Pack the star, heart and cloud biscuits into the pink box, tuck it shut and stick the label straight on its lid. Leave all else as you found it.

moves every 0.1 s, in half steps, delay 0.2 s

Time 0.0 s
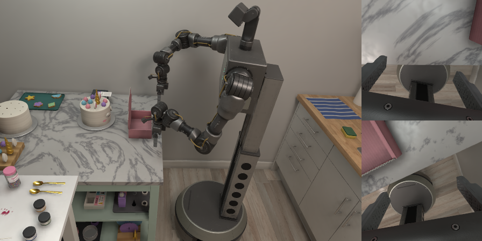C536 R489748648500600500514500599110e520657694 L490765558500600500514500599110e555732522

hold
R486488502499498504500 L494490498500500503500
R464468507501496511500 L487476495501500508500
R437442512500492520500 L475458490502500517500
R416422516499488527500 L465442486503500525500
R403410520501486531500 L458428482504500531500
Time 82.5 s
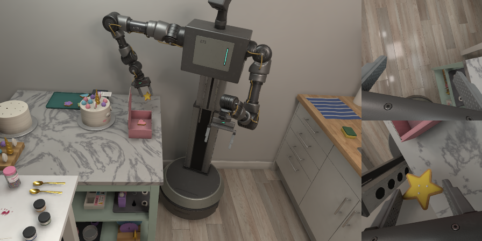C536 R469752654539592492409540512066e410636670 L566719502483585450405500532110e620723568

R500524373465500526500
R482530374468504534500
R460530380474508540500e542606540
R444526393481510544500e542600528
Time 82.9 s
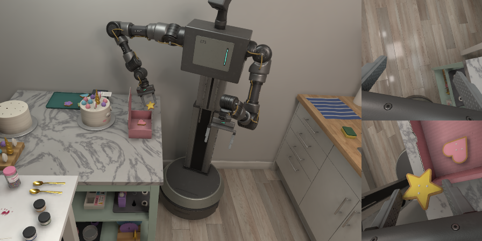C536 R472756628528591471404529499066e415653680 L566719502483585450405500532110e620723568

R450518421487510536500e535578514
R471508449493508525500
R487502477
R498500493499502504500
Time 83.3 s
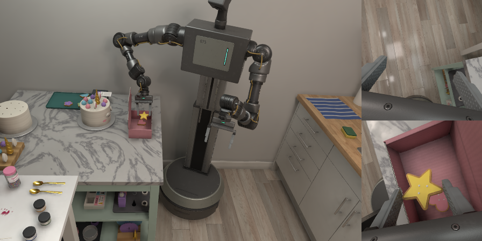C536 R463761609502591459400504503066e422670683 L566719502483585450405500532110e620722568

hold
hold
hold
R497522498
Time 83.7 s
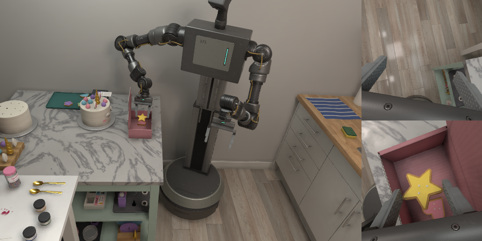C536 R462761607498591458400500504066e423671683 L566719502483585450405500532110e620722568

R494546498
R494566498
R494570498
R496562499499500502500
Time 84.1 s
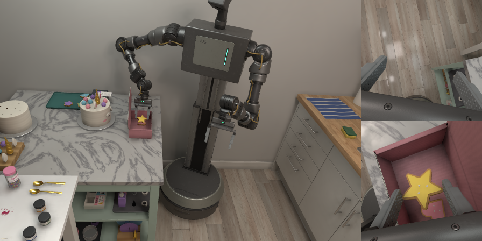C536 R461767607498591458400500504066e427677684 L566719502483585450405500532110e620722568

R497548500
R499536502
R499530502500500500500
R500522503
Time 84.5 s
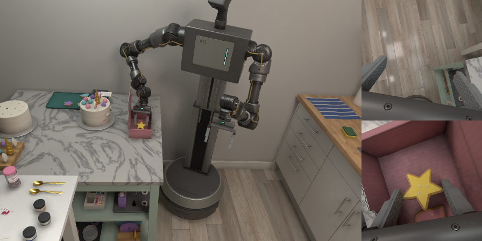C536 R460779607498591458400500504066e432685686 L566719502483585450405500532110e620722568

R500516503500500500509
R500510503
hold
hold
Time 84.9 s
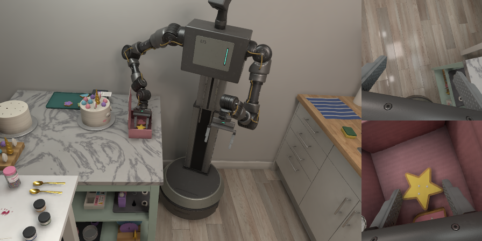C536 R460784607498590457400500504075e434687686 L566719502483585450405500532110e620723568

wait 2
R502482501
R503462500
R506442499
R506432499
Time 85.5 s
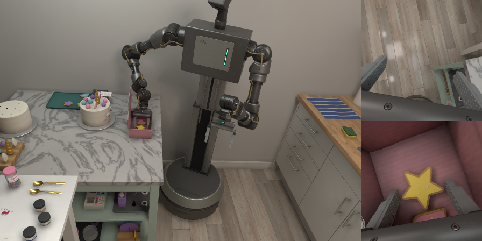C536 R461781607498590457400500504075e433684686 L566719502483585450405500532110e620722568

R504436501
R505448504501500498500
R509464517502498494500
R516470538503492492500
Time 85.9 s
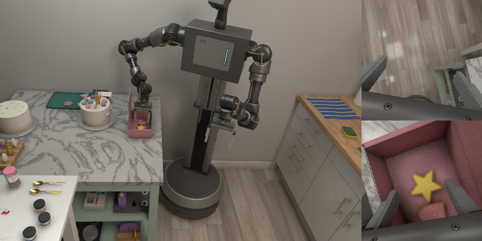C536 R462769607498591458400500504075e427676685 L566719502483585450405500532110e620722568

R525466581510484487500
R531458619518480484500
R527472643526480483500
R517492653531482483500
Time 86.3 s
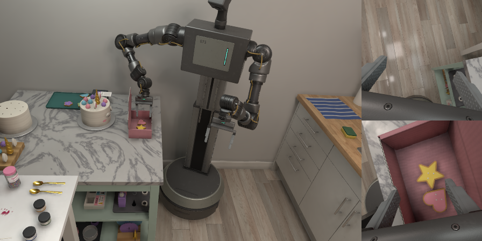C536 R466761619507592463400507497075e419659685 L566719502483585450405500532110e620722568

R501504658535482484500
R485506656540484485500
R463504654541484486500
R441500647541484486500
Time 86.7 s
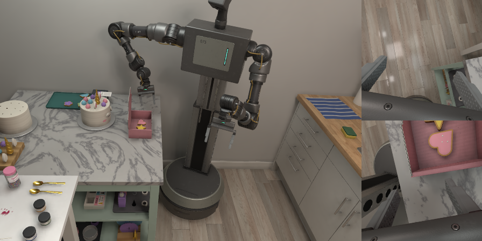C536 R468759650522597486403520487075e413643677 L566719502483585450405500532110e620723568

R414496629540486491500
R392490611541488494500e492464465
R377482586538492497500e495470471
R365474565536498500500
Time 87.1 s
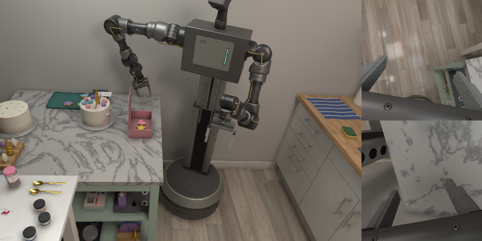C536 R455759679530594516407532484075e410634668 L566719502483585450405500532110e621722568

R361466541530504503500
R357456527528506507500
R358448516524508509500
R363440510520510510500
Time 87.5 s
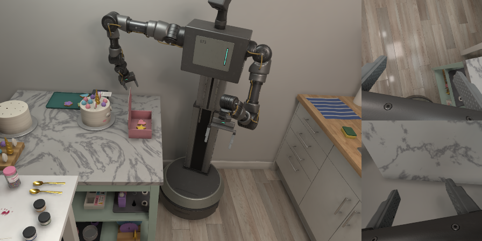C536 R427753691530588537407535492075e409628662 L566719502483585450405500532110e620723568

R367434505513512513500
R368428503509512515500e497476465
R370422500508510516500
R376420497505508517500
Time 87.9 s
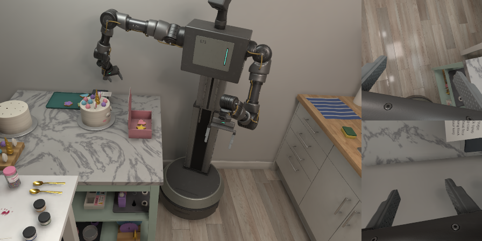C536 R399740693527585545404529504075e408622655 L566719502483585450405500532110e620723568

R378412491502506517500
R383408490499504517500
R389402486498500516500
R394398483496498518500
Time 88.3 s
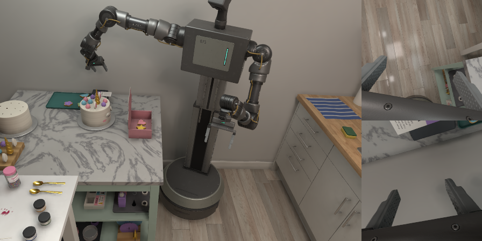C536 R373723692520586546402517510075e408618650 L566719502483585450405500532110e620722568

R396392474495496519500
R407394473494496518500
R430414479496496515500
R457446487498498509500
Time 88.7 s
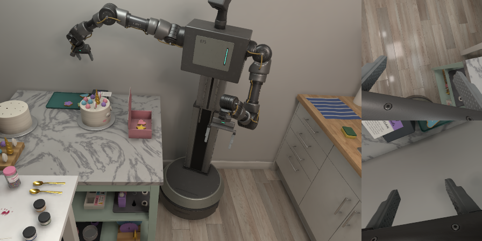C536 R351701688509590544400505508075e409614647 L566719502483585450405500532110e620722568

R481476495
hold
hold
hold
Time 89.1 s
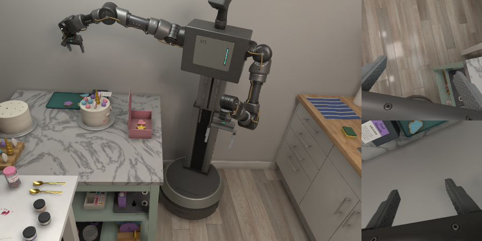C536 R343691685503591542400500507075e409614645 L566719502483585450405500532110e620722568

hold
hold
hold
R500504500 L500504500
R500512500e500506500 L500512500e500512500
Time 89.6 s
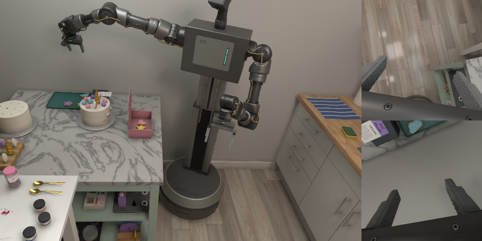C536 R343691685503591542400500507075e409613645 L566719502483585450405500532110e620722568

R500520500e502516501 L500522500e498524499
R500528500e502528501 L501530498e498534499
R500534500e502536501 L501534498e498538499
R500542500e500542503 L500544500e502542501
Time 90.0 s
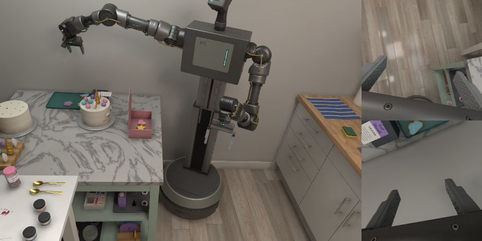C536 R343695685503591542400500507075e409617645 L566723502483585450405500532110e620726568

R500552500e499546502 L499552502e505544504
R500552500e499546502 L502552501e506544505
R502546501e500544503 L503546500e503544502
R501540498e500540503 L501540498e498542499
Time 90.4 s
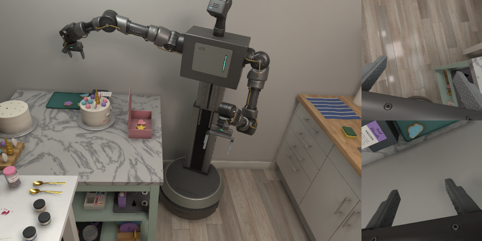C536 R343706685503591542400500507075e409626645 L566733502483585450405500532110e621735569

R501540498e500540503 L500540500e498542499
R500542500e500542503 L500542500e500544500
R500542500e502542501 L500540500e498544499
R500542500e502542501 L500542500e498544499
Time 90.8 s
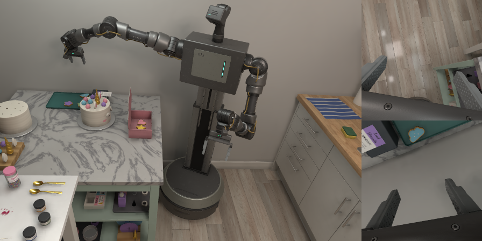C536 R343714685503591542400500507075e409635645 L566742502483585450405500532110e621744569

R500544500e500544503 L500546500e500544500
R500542500e500544503 L500544500e500544500
R500540500e502540501 L500540500e498542499
R500542500e502542501 L502542501e500544500
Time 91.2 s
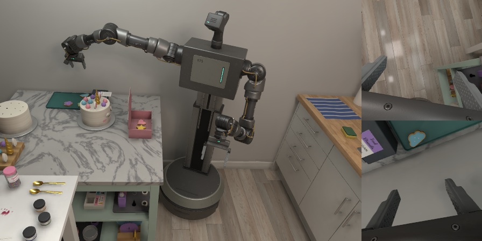C536 R343723685503591542400500507075e409644645 L566751502483585450405500532110e621753569

R502544501e500542503 L502544501e500544500
R500542500e500542503 L501542498e500542500
R501540498e502538501 L501538498e498540499
R501542498e500540503 L500542500e500542500
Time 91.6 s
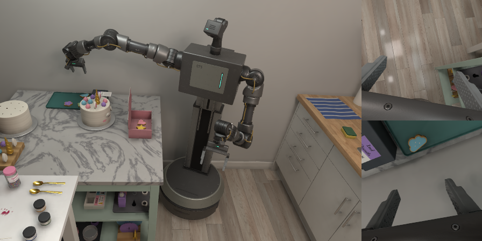C536 R343732685503591542400500507075e409653645 L566760502483585450405500532110e621762569

R500542500e500542503 L500542500e500544500
R500542500e500542503 L500544500e500544500
R500540500e502540501 L500540500e498542499
R500540500e500540503 L502542501e500542500
